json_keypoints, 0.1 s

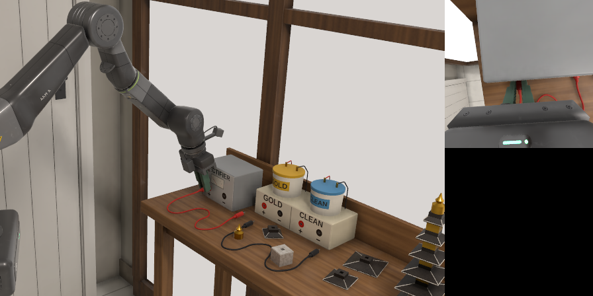R 677 285 46, 30 13 -94, 38 -92 0, 11. Camera 268 -1175 702, 28 90 -33, 96 -28 5
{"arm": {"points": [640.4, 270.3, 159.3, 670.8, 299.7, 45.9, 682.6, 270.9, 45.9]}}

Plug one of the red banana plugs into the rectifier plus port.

{"arm": {"points": [647.4, 273.2, 159.5, 681.2, 298.1, 46.7, 688.9, 279.4, 46.6]}}
